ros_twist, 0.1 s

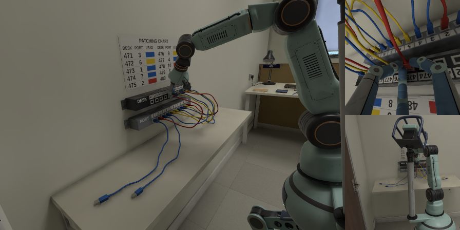R 551 35 225, 47 -27 -84, 78 57 26, 12, tips 0 -9 147, 21 12 146, -7 4 146. Base. Camera 42 728 413, 57 -75 -33, -80 -59 -6

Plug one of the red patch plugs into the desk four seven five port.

twist: {linear: {x: -0.061, y: -0.002, z: -0.029}, angular: {x: 0.53, y: -0.08, z: -0.06}}
gripper: {position: 0.010}
thumb: {thumb_x: 0.000, thumb_y: 0.000, thumb_z: 0.000}
index: {index_x: 0.000, index_y: 0.000, index_z: 0.000}
middle: {middle_x: 0.000, middle_y: 0.000, middle_z: 0.000}
cmd_vel: {linear: {x: 0.000, y: 0.000}, angular: {z: 0.00}}
